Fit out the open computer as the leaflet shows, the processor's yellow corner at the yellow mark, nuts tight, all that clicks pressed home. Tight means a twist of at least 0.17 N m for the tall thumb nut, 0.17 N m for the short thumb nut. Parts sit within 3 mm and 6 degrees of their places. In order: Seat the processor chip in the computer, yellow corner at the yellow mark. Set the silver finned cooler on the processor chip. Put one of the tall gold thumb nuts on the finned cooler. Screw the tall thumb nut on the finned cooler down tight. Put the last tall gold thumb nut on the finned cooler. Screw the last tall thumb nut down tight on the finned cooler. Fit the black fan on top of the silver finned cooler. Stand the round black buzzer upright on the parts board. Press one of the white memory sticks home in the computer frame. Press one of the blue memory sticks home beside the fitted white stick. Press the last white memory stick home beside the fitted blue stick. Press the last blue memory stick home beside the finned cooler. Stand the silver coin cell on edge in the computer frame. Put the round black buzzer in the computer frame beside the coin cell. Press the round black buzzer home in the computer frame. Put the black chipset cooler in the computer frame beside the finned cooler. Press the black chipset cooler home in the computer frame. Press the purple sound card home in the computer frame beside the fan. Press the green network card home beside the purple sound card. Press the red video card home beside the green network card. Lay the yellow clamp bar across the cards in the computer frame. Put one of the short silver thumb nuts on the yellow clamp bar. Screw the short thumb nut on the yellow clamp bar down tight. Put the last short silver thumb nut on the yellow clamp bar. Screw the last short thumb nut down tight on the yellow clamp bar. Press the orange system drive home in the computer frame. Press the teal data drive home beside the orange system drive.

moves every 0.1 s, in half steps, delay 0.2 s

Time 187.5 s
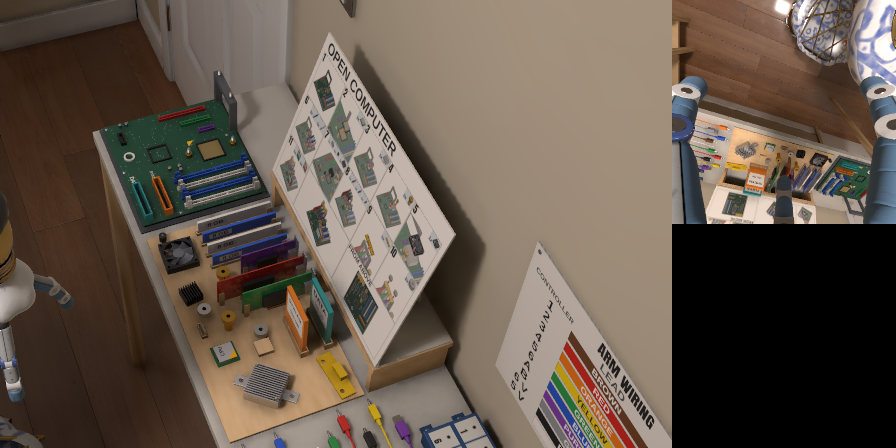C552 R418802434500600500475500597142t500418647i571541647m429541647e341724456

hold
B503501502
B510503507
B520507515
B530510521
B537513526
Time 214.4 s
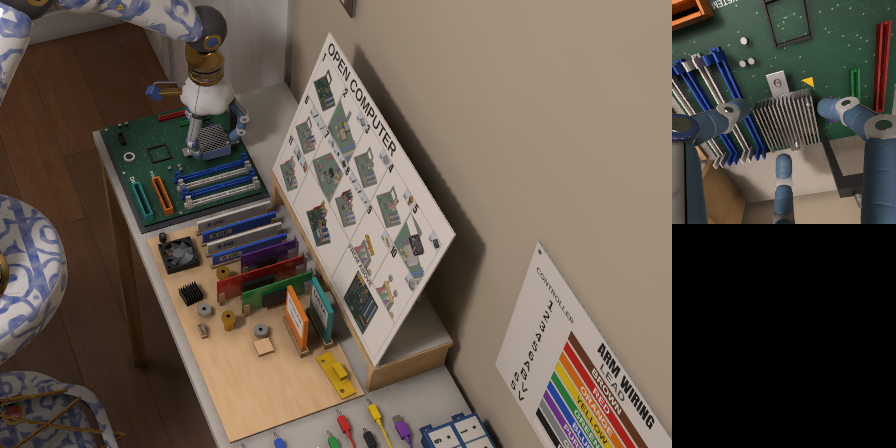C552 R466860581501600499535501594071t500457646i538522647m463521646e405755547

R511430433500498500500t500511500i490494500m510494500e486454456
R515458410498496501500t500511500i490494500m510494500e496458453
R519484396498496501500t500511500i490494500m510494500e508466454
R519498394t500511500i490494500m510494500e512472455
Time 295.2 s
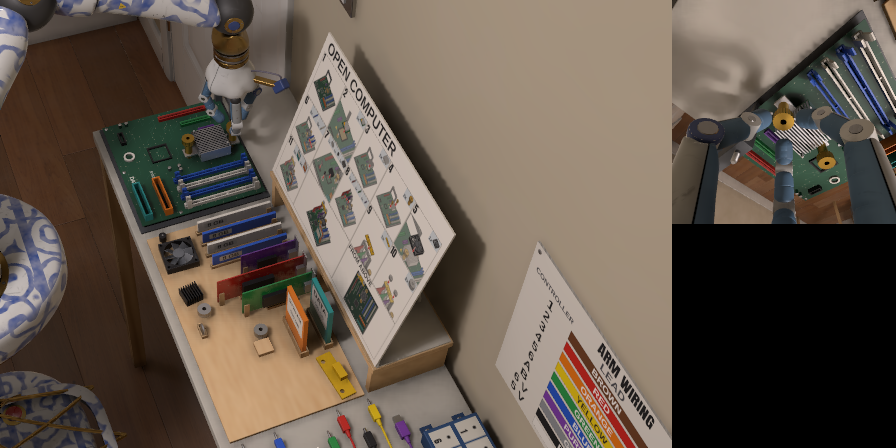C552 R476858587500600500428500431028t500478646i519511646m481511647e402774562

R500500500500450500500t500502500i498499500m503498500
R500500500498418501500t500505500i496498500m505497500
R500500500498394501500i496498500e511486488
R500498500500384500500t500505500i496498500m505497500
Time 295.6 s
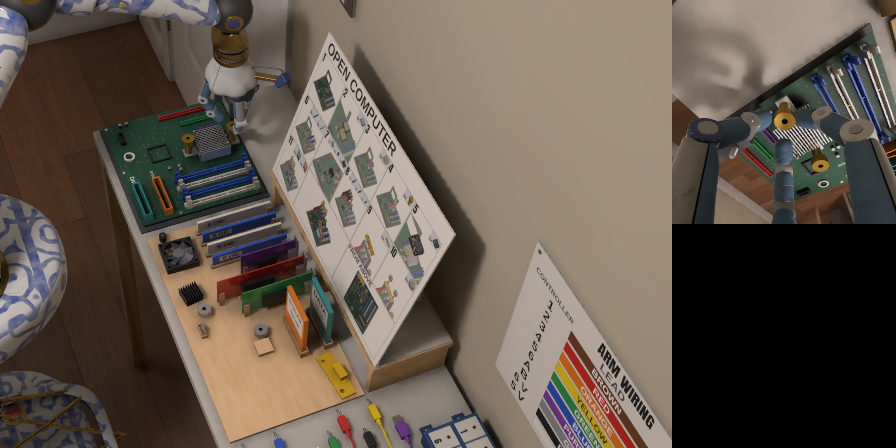C552 R476858587500600499448500414026t500479646i518510647m482510647e403772561

R500498500500382500500t500505500i496498500m505497500
R499498498501380502500t500505500i496498500m505497500
R500500500501380502500t500505500i496497500m505497500e513482484
R502498499500382500500t500505500i496497500m505497500
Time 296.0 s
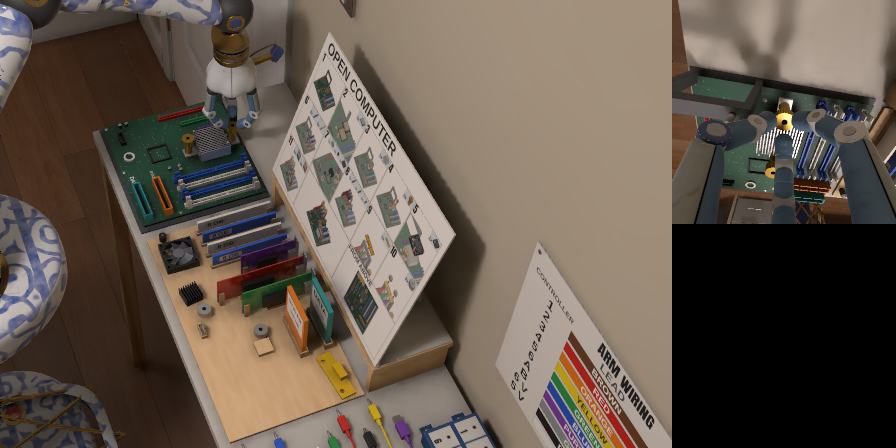C552 R476858587500600499530499405014t500485646i514508647m488507647e406768557

R500500500500382500500t500505500i496497500m505497500
R500498500501382502500t500505500i495498500m506497499
R499500498500382500500t500505500i495498500m504498499
R500498500500380500500i495497500
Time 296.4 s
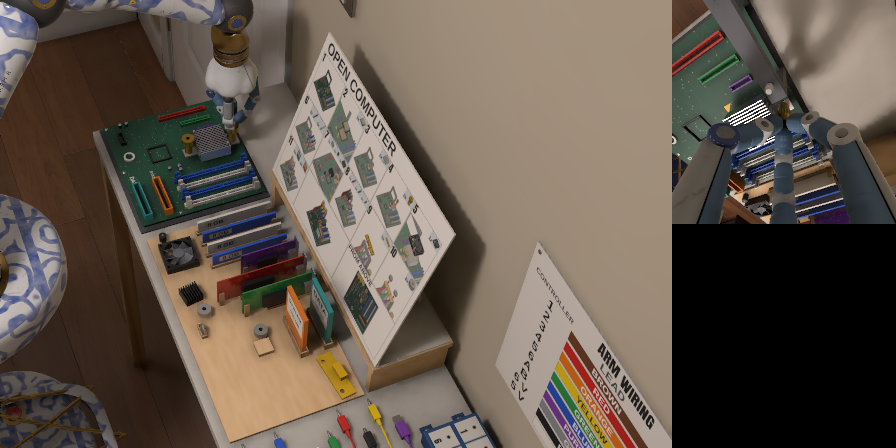C552 R476858587500600499593499463002t500491647i509505647m493504647e409764553

R500498500500380500500t500504498i495497497m506496497e517488483
R500498500500382500500t500505497i494496496m508495496
R499500498500382500500
R500500500500380500500
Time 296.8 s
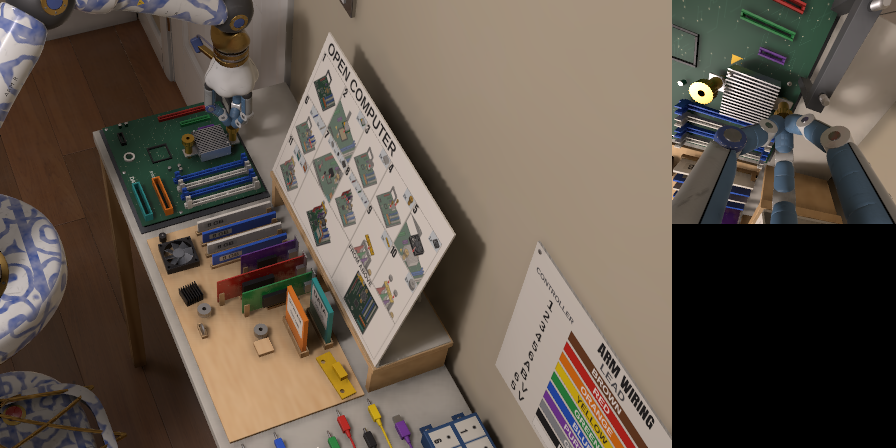C552 R476858587501600499588500548000t500493647i507504648m494504648e413761549

R500500500500382500500t500505498i494497497m507496496
R498500501498382501500e518494481
R500498500500382500500
R500500500500382500500
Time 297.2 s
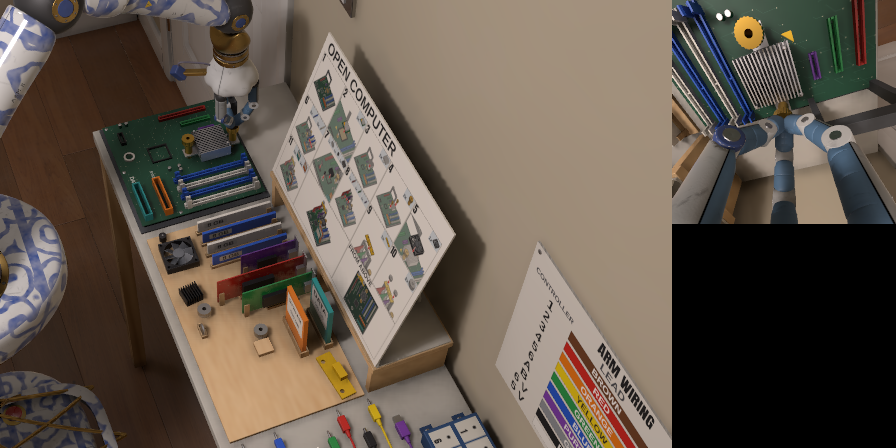C552 R476858587500600499520500598000t500493647i507504647m494504648e417758544

R500500500500386500500
R500500500500406500500
R500500500500432500500
R500508500500462500500t500504498m506496497e503504500
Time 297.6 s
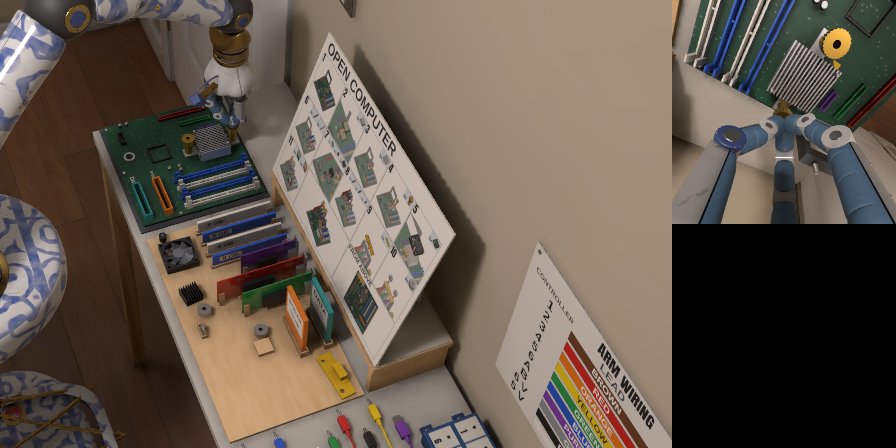C552 R476858587500600499440501580000t500493647i507504647m494504648e422757540

R500516500500490500500
R500514500500522500500
R499516498498550501500t500510494i487493492m513493492
R499516498498582501500t500523485i472485478m527484477
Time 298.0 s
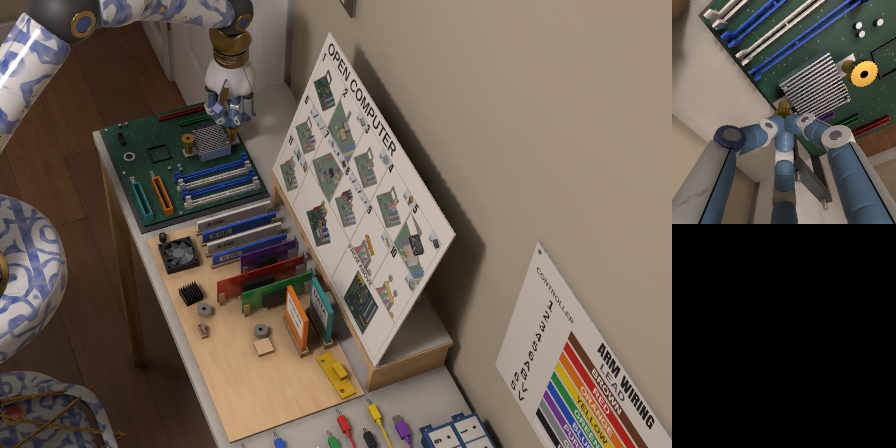C552 R476859588501600500424501565000t500493647i507504647m495503647e422758540

R499516498498604501500t500533474i462479460m538478459
R499514496498616501500t500534473i461479458m539477456
R497514497498618501500
R497514497498618501500t500532474i462479459m538476458e478514527
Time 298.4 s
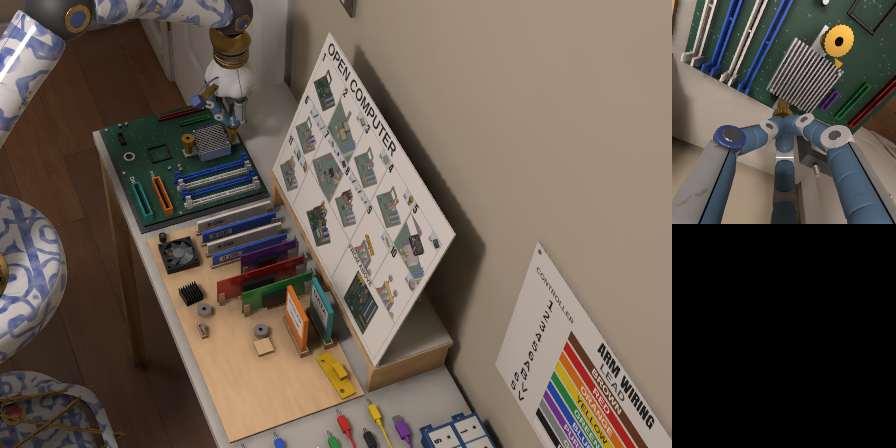C552 R476859588501600500476500597000t500495646i506502646m496504646e419759543

R497514497500618503500m539476457e477516528
R497514497500618503500m538476458
R496514498498616501500
R497514500498618501500
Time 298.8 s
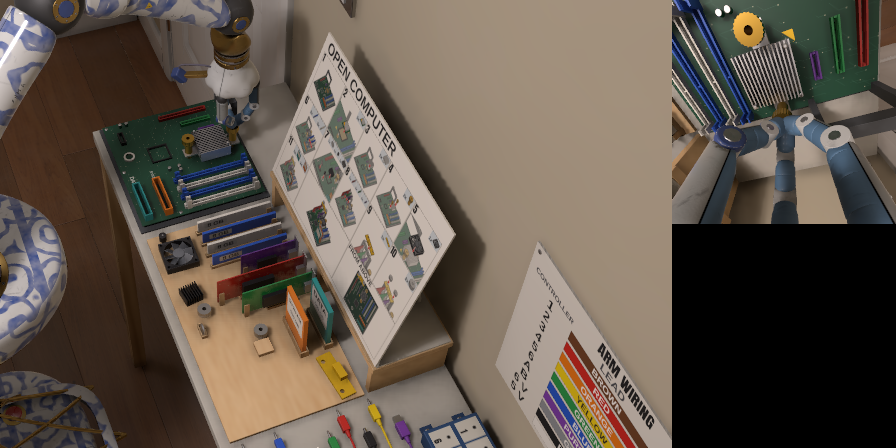C552 R477859587500600500557500582000t500495646i506503646m497504646e415761548

R497514500498618501500
R496514501498618501500
R496514501500618500500e480522525
R496514501501618502500t500527479i466482467m533478466e480524525
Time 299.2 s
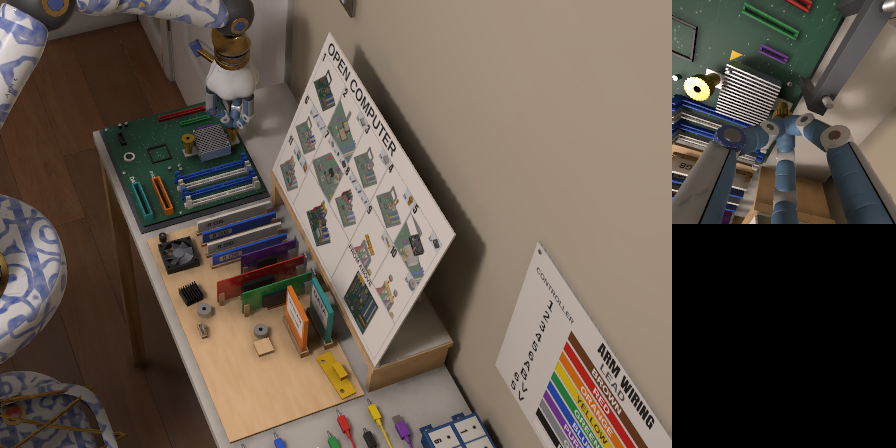C552 R477859587501600499599500512000t500495646i506502646m497504646e411764552

R497514503501616502500t500522485i472485476m527482475
R497514503500616500500t500515490i479489484m520486483
R497514503500618500500t500509494i487493491m512490490
R498516504500618500500t500502498i495498497m504494497
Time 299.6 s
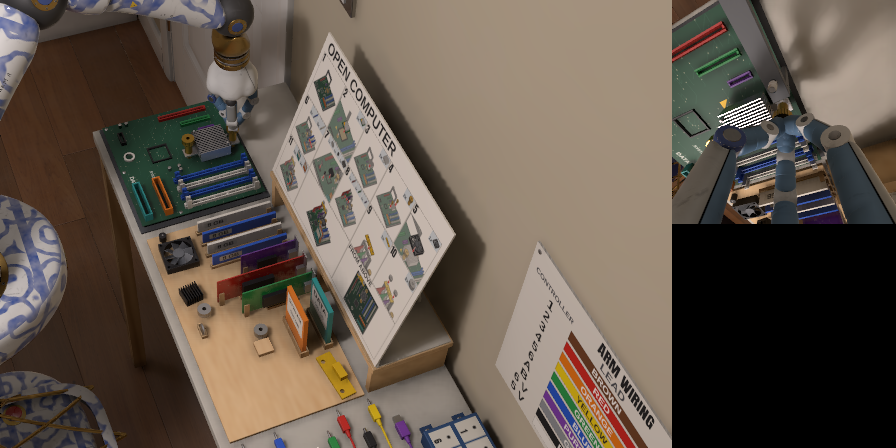C552 R476859587500600500575499434000t500495646i506503646m497504646e407767556

R498514504500618500500t500514491i481490486m518486486e486530523
R500514503500618500500t500526481i468482470m531479469e486532523
R500514503500618500500t500532475i462479460m537476459e487528519
R501514504500618500500e489528518
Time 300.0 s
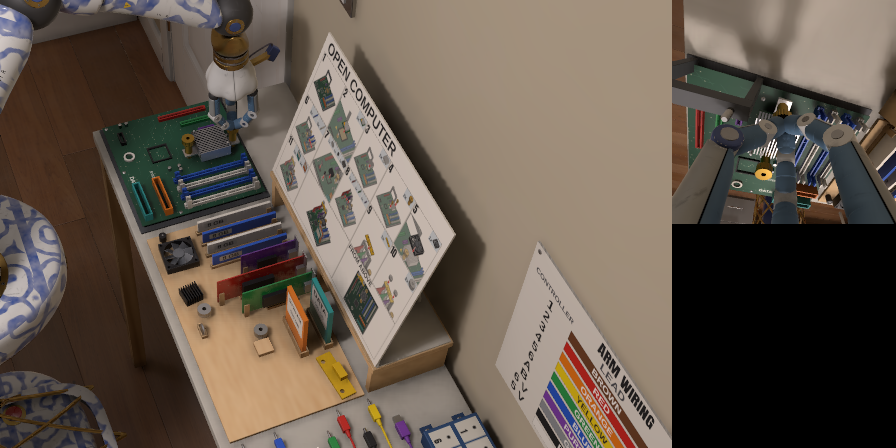C552 R476859587501600499500499400000t500494645i507503646m496505646e403772560

R501514504500614500500e490528516
R501514504500594500500e491526513
R503514503500568500500
R503514503500538500500t500531476i461479461m536475460
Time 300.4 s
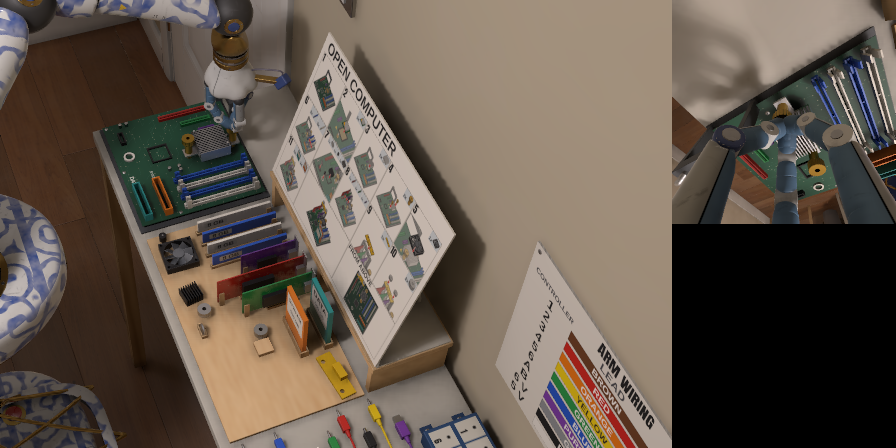C552 R476859587500600499427499432000t500496645i507503645m497505645e401776563

hold
hold
R503502503
R501492502500498500500
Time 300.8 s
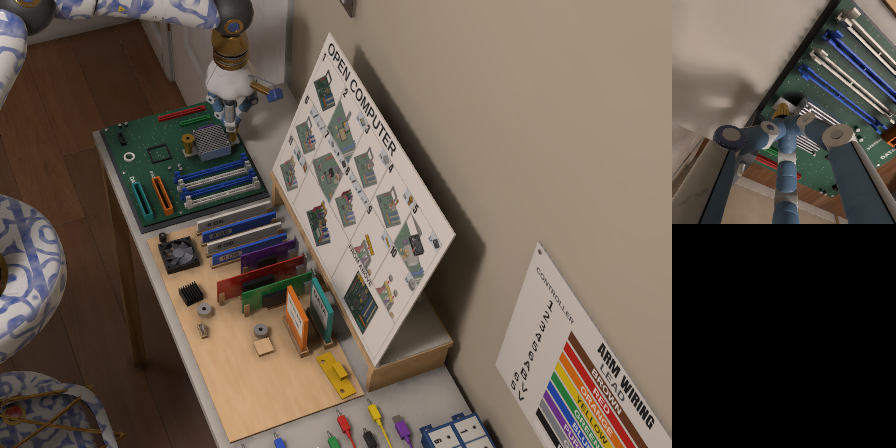C552 R476859587500600499413499450000t500496645i507503645m497505645e401777563

R501492502502478499500i461479460
R500494500502454499500m537476458
R500498500500422500500
R500498500500398500500e508484491
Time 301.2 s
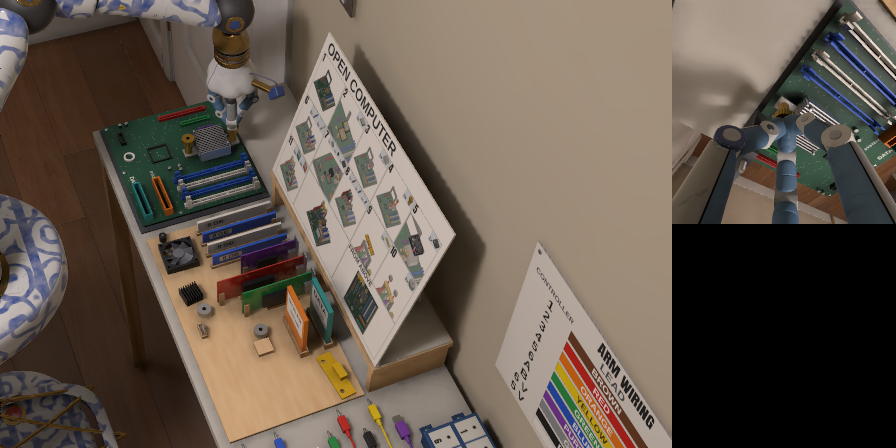C552 R476858588500600499420500441000t500496645i507502646m497505646e401775562

R500498500500388500500
R499500498500386500500
R500500500500386500500t500527480i465482468m532478467
R500498500500386500500t500521485i471486476m527482475
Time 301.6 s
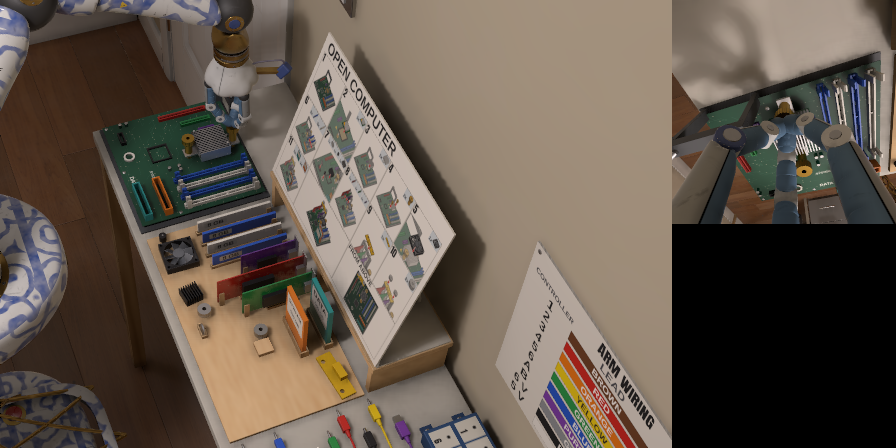C552 R476858587500600499480499402000t500496645i507502646m498505646e403771560

R500498500500386500500t500515490i478490484m520486484e514482485
R500500500500384500500t500509494i486494491m513491491
R500500500500384500500t500502498i494498497m504496497
R500500500501386502500t500501499i497500498m502497498
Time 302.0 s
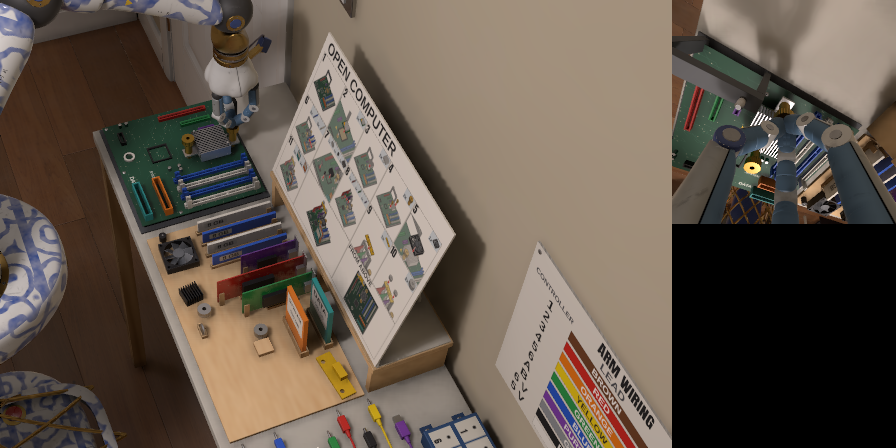C552 R476858587501600499560499420000t500495645i507503646m497505646e406766556

R500498497501386502500t500501499e517486483
R502498499500386500500m503497498
R500500500500386500500i496499498
R500500500500386500500
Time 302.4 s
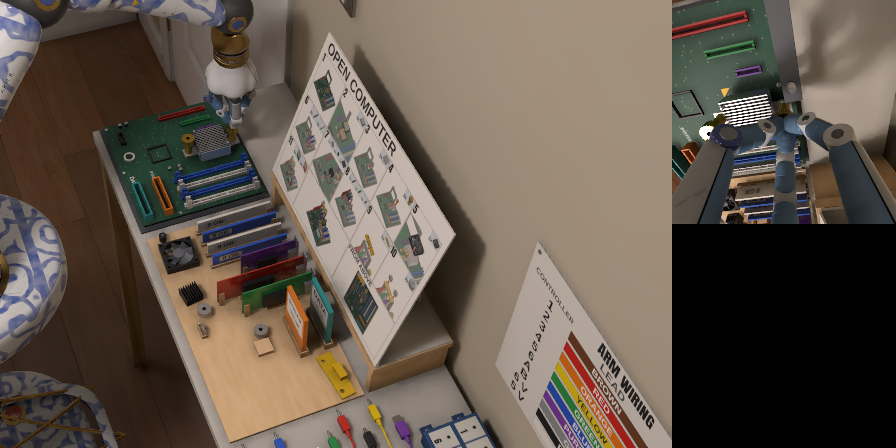C552 R476858587500600500600500493000t500492646i508503646m495505646e410763552

R500498500500384500500
R500500500500384500500
R498500501500386500500
R500500500500386500500e515494484
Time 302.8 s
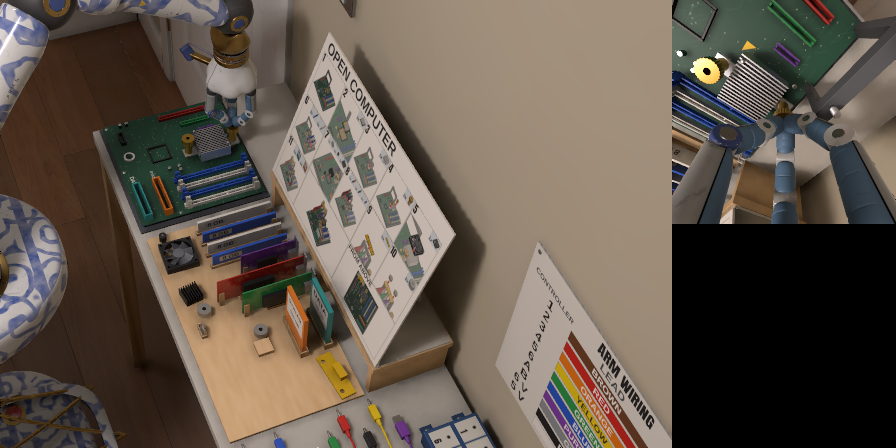C552 R476858587500600500571500570000t500492646i508503646m495505647e415760547

R498498501500386500500
R498500501500386500500
R500500500500386500500
R500500500500388500500
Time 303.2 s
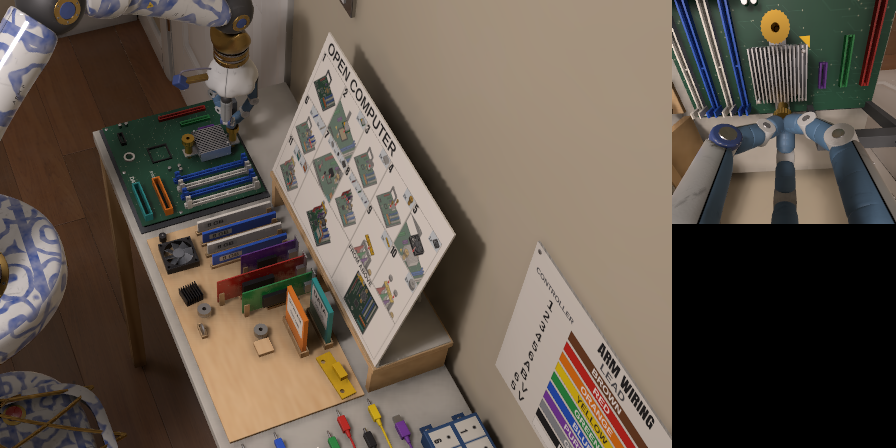C552 R476858588500600500495500600000t500492646i508503646m495505646e418758543

R500498500500408500500t500503499
R500500500500434500500
R500510500500466500500
R500518500500492500500
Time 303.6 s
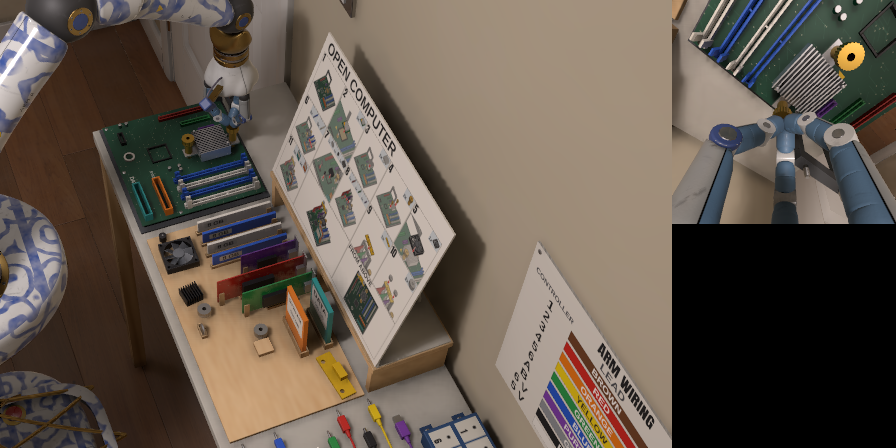C552 R476858587500600499429500571000t500492646i508503646m495505647e422758539

R500514500500522500500
R499514498500550500500t500509496i488495494m510493494
R499514498498580501500t500521486i473486479m525484478e483508523
R499514498498604501500t500532476i462480462m536478461e477510528
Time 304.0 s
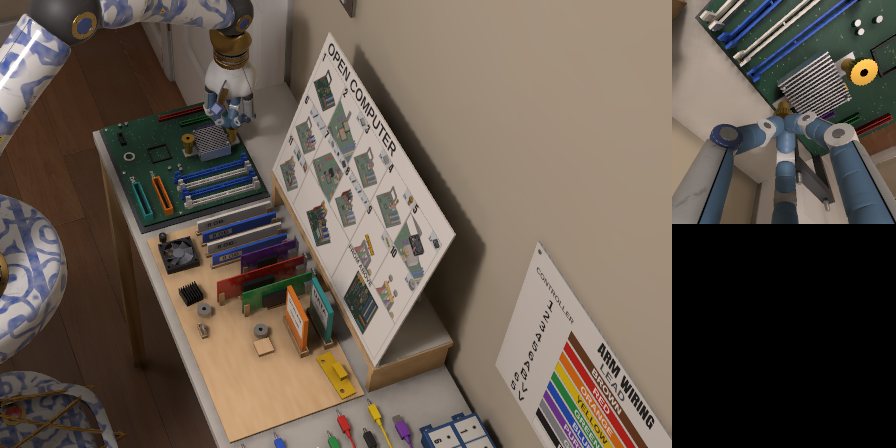C552 R476859588500600500430500572000t500493646i509503646m496505646e422758540

R497512497498616501500t500532475i462480460m537477459e478512527
R497512497498618501500i462480461e480512523
R499512498498618501500m535476460e481514524
R500512500500618500500i461480461e481514524
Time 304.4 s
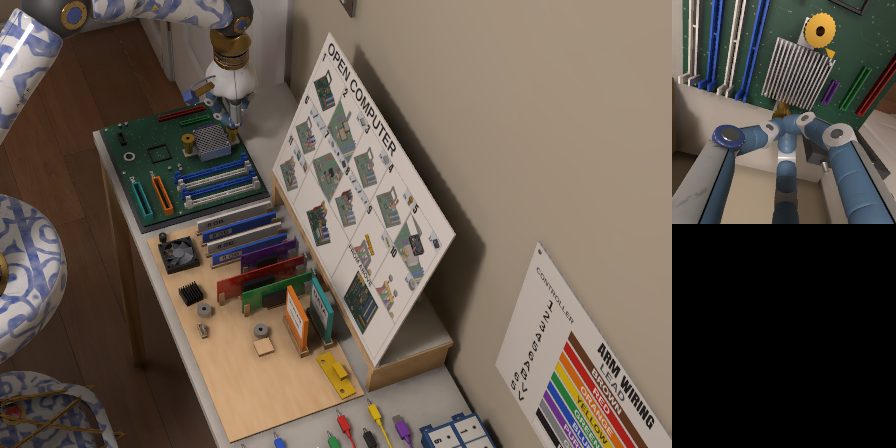C552 R476860587500600500497500600000t500496645i507502645m498505645e417760545

R499512498500618500500t500531476m535475460e480514525
R499512498500618500500e480516525
R500512500498618501500e481518524
R504512502498618501500m531475462e484522524
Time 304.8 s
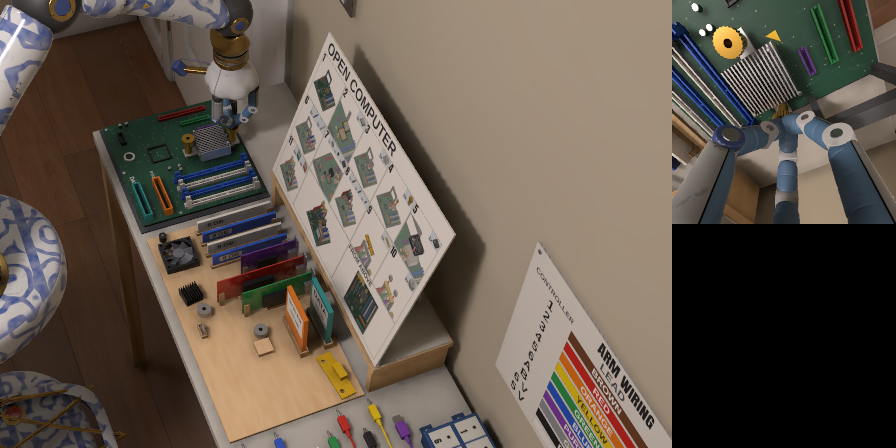C552 R476859587500600500573500569000t500496645i508500645m500506644e413761550

R503508500498618501500t500522482i463494468m517476474e480520523
R499498498500616500500t500512489i474501479m507477484e479516521
R500498500500614500500t500504497i481505491m498482496
R500502500500616500500t500481512i504520510m471496517
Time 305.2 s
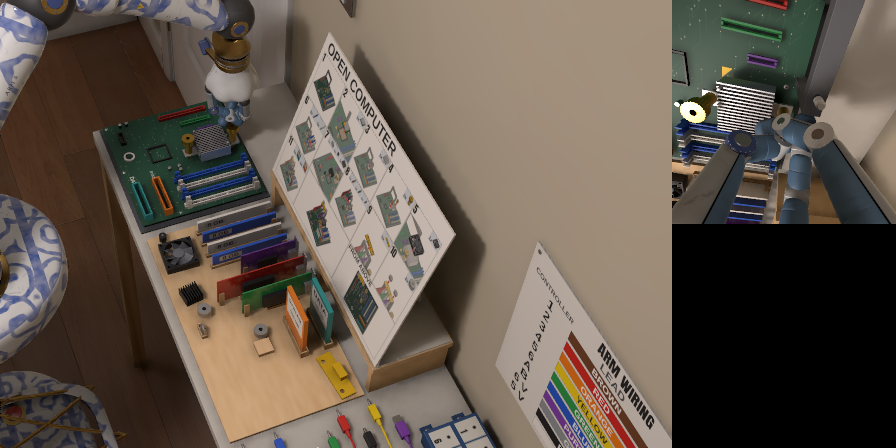C552 R476861587500600499599500490023t500514635i499482635m525506630e409766554

R500500500499616498500
R500500500499614498500
R500500500500614500500e482522519
R498504501500616500500
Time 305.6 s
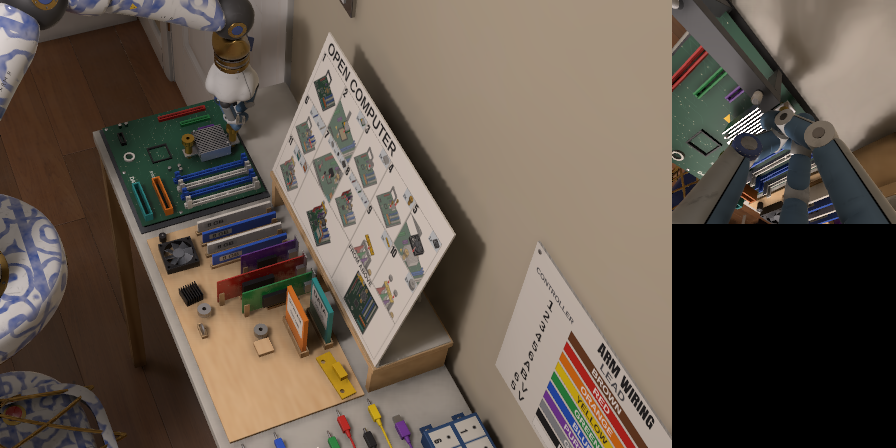C552 R476861587500600499558499419012t500507640i507485643m517507637e406769558

R498506501500616500500
R498506501500614500500
R497506500500614500500
R498506501500610500500e485526516
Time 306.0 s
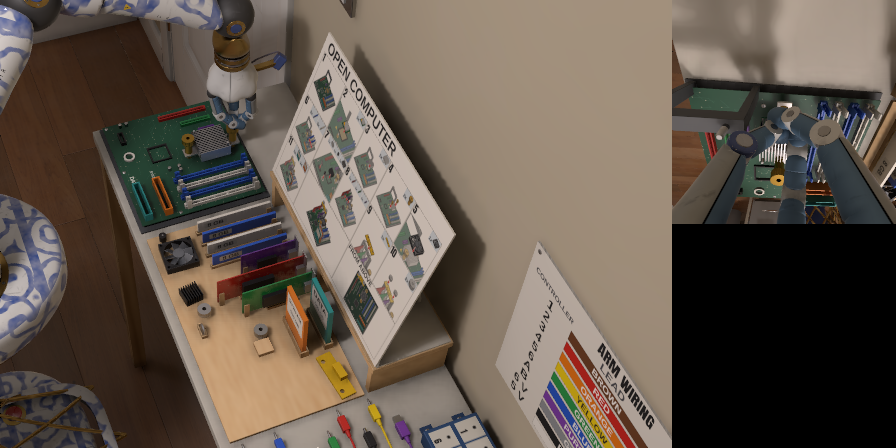C552 R476860587500600499477499403009t500505641i508487644m516506638e403773561

R498506501500592500500
R498506501500566500500
R498506501500536500500
hold
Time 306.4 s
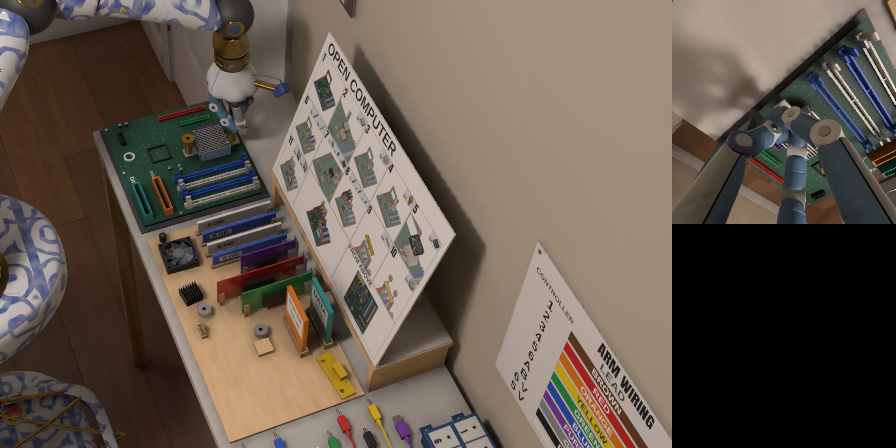C552 R476860587500600499418500442009t500505641i508488644m516506638e401777564

hold
hold
R498496501
R498486501500496500500
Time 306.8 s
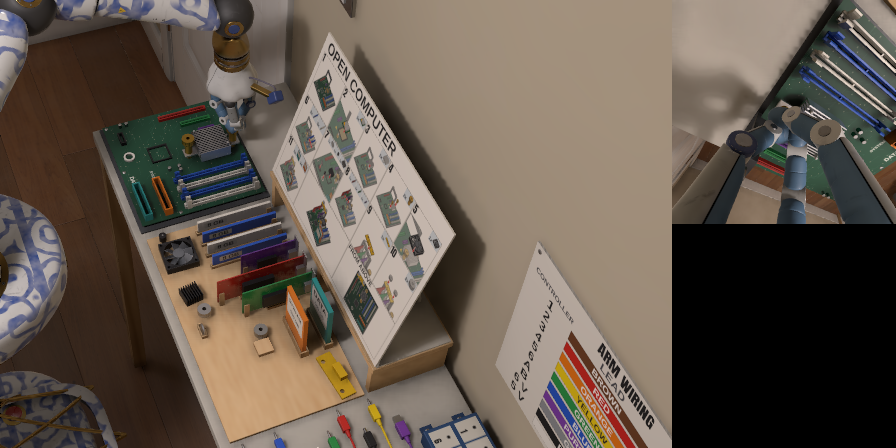C552 R476860587500600499413500451009t500505642i508488644m515506638e401777564

R500486500500476500500
R500492500500450500500
R500498500500420500500
R500500500500398500500e508486491
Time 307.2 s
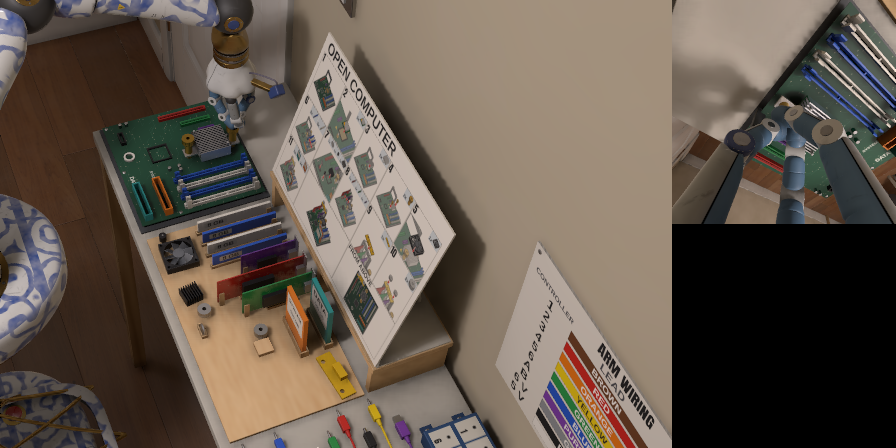C552 R476858588500600499423500436004t500501644i510489645m513506639e401775563

R500498500500388500500
R500500500500386500500
R500500500500384500500
R499500498500386500500e514480485
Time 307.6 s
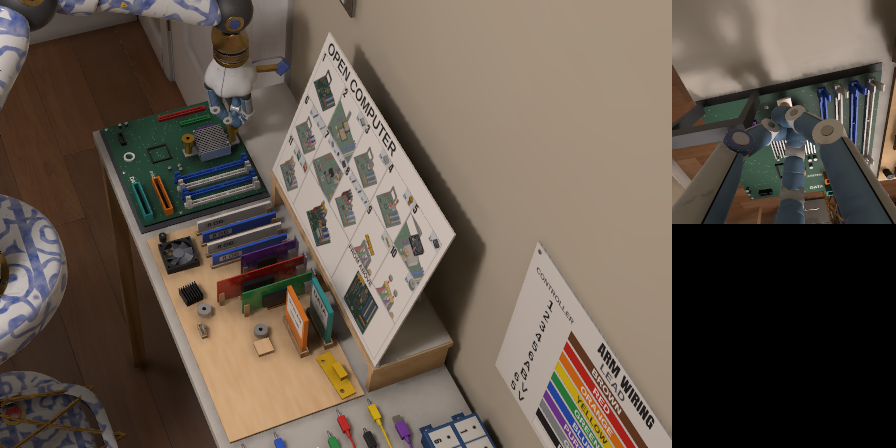C552 R476858588501600499491499400004t500501644i511490646m512506639e403771560

R500498500500386500500
R500498500500386500500i493512501m484497507
R502498499501386502500
R499500498498384501500i494511501e515486484
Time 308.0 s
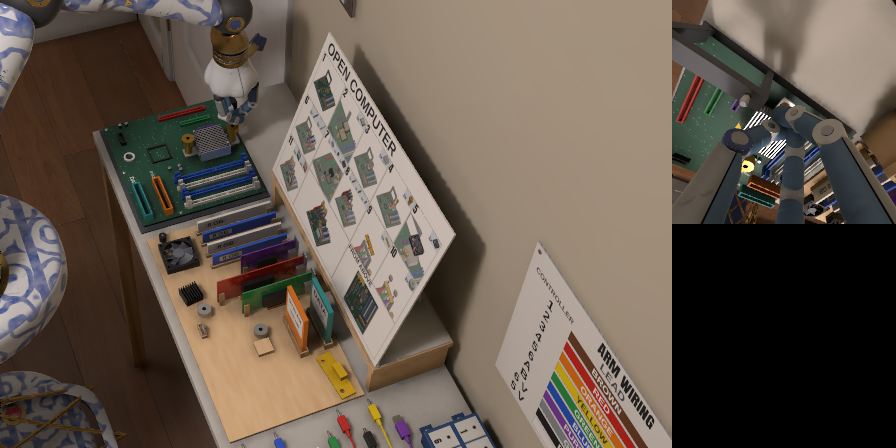C552 R476858588501600499569499427003t500501644i511490646m512506640e406767556

R500500500500384500500
R498500501500386500500
R500498500500386500500m484497506
R500498500500386500500e517488483
